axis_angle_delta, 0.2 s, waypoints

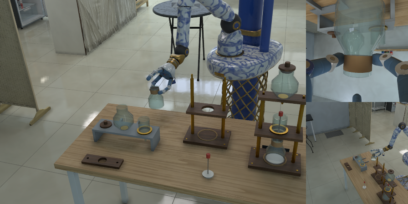R 625 -78 190, 89 1 -45, 21 87 44, 76, tips 0 -29 145, 24 19 148, -68 39 147. Base. Camera 1726 935 957, -64 -60 -49, -66 75 -7

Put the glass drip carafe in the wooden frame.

position: -2.4 4.9 -1.0; rotation: 0.07 0.00 1.00 7.5; gripper: 6.0; thumb: 0.0 0.8 -0.3; index: -0.8 -1.0 -0.3; middle: 0.0 0.0 0.0
base: 0.0 0.0 0.0
